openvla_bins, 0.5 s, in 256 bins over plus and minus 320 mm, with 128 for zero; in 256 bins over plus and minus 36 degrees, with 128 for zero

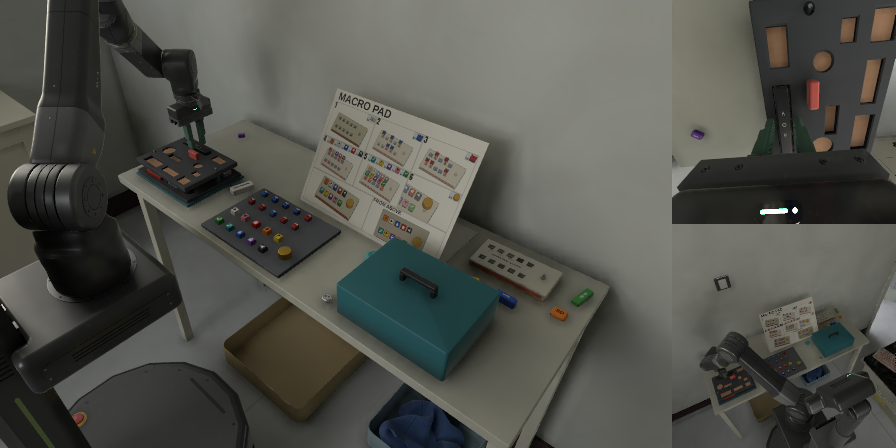R -398 -236 1400, 1 79 62, -66 47 -59, 26. Base. Camera 759, -1 -78 -62

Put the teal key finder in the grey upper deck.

156 137 104 128 121 123 111 128 128 128
